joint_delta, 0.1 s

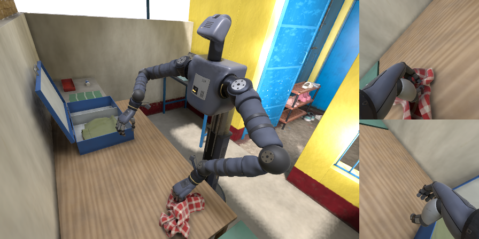R joints 53 56 -75 121 36 -61 52, 480 -172 182, -1 0 -100, 94 33 -1, 50, tips 15 14 125, 21 79 126, 4 79 125, -13 80 121, -28 82 109. L joints 53 63 -114 115 -9 -43 97, 375 254 13, 0 0 -100, -98 22 0, 0, tips 16 -39 121, 18 -55 122, 7 -43 70, -10 -41 62, -21 -39 57. Torso joints 820. Base. Camera 714 687 806, -49 -70 -52, -84 53 7

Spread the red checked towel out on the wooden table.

R500499500499500500500501t500500500i500500500m500499500r500500500l500500500 L498500500499498501502500t502482493i502517492m500500498r500500497l500499498 B500500500
